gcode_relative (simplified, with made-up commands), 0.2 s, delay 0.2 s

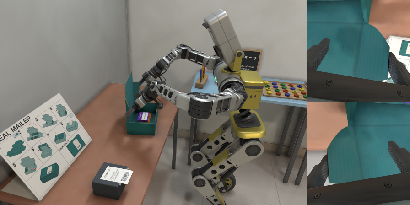R 556 -63 923, 64 24 -73, -36 93 0, 100. L 554 175 924, 65 -23 -73, 34 94 0, 101. Base. Camera 337 1300 1565, 8 -88 -47, -100 -10 0

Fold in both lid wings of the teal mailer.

T1 G91 G1 X-1.6 Y4.2 Z0.3 A-0.5 B1.4 C-5.8 S49.8
T2 G91 G1 X-2.1 Y-3.8 Z0.5 A0.1 B1.4 C5.9 S50.0
